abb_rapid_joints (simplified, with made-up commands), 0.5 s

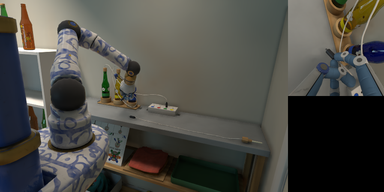R joints -46 50 -71 121 101 71 -39, 560 51 94, 47 42 -77, 75 -65 10, 14, tips 0 28 102, 8 -1 143, -8 0 143. Torso joints 462. Base. Camera -408 -462 424, 89 36 -28, 38 -92 2
MoveAbsJ [-46.1,49.9,-70.7,121.1,101.2,70.9,-39.1], v10, fine, tool0;
g_MoveTo 13.9;
Set_thumb [0.0,28.4,102.2];
Set_index [8.2,-0.9,142.8];
Set_middle [-8.3,-0.2,143.0];
Set_torso [462.2];
Set_base [0.0,0.0,0.0];

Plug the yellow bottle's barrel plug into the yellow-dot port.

MoveAbsJ [-31.9,53.7,-72.9,117.0,104.0,75.6,-67.5], v300, fine, tool0;
g_MoveTo 10.8;
Set_thumb [0.0,28.2,101.5];
Set_index [-5.8,-1.1,135.9];
Set_middle [5.8,-2.2,134.6];
